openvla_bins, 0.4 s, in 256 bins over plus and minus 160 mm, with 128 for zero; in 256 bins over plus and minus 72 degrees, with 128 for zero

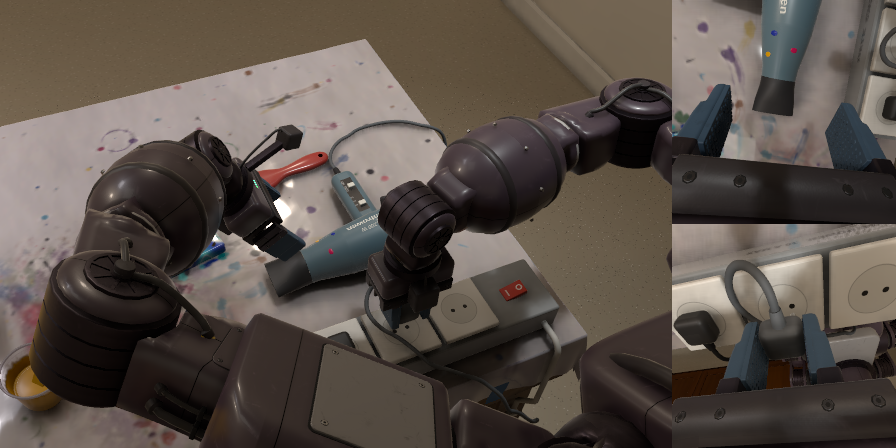R 90 109 1002, -1 66 75, 92 -28 26, 33. L -80 -2 1041, 50 38 78, 39 70 -59, 84. Camera 936, 3 -65 -76

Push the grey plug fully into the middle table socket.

128 127 127 128 119 118 62 128 128 128 128 128 128 229
